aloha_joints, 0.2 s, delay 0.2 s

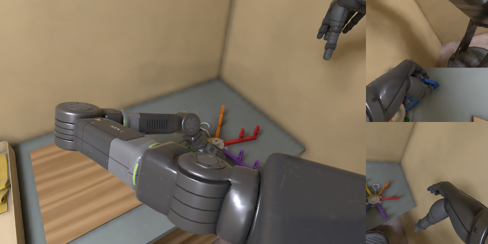R joints 126 9 -83 84 -92 97 -106, 435 45 505, -1 0 -100, 100 0 -1, 96, tips 15 -12 123, 21 106 124, 4 106 125, -13 107 122, -28 104 102. L joints 59 74 -88 118 104 -48 -65, 287 237 56, 0 0 -100, 6 100 0, 10, tips 15 -30 124, 16 -65 125, 7 -44 75, -10 -40 66, -21 -39 59. Torso joints 387. Base. Camera -176 200 741, 69 21 -69, 33 -94 4
[1.027, 1.297, -1.531, 2.058, 1.822, -0.842, -1.141, 0.10, 0.015, -0.030, 0.124, 0.016, -0.065, 0.125, 0.007, -0.044, 0.075, -0.010, -0.040, 0.066, -0.021, -0.039, 0.059, 2.200, 0.160, -1.440, 1.462, -1.598, 1.700, -1.843, 1.00, 0.015, -0.012, 0.123, 0.021, 0.106, 0.124, 0.004, 0.106, 0.125, -0.013, 0.107, 0.122, -0.028, 0.104, 0.102, 0.387, 0.000, 0.000, 0.000]

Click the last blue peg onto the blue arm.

[1.028, 1.297, -1.531, 2.060, 1.822, -0.842, -1.139, 0.01, 0.015, -0.036, 0.124, 0.016, -0.059, 0.125, 0.007, -0.044, 0.075, -0.010, -0.040, 0.066, -0.021, -0.039, 0.059, 2.200, 0.160, -1.440, 1.462, -1.598, 1.700, -1.843, 1.00, 0.015, -0.012, 0.123, 0.021, 0.106, 0.124, 0.004, 0.106, 0.125, -0.013, 0.107, 0.122, -0.028, 0.104, 0.102, 0.387, 0.000, 0.000, 0.000]
